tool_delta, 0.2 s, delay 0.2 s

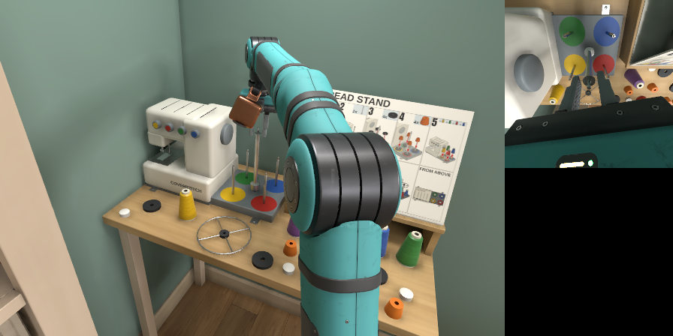R 33 391 865, -1 100 0, 98 1 -18, 28. Base. Camera 632, 2 51 86, 100 -4 0

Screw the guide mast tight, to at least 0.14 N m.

R500501500500500499472 B500500500
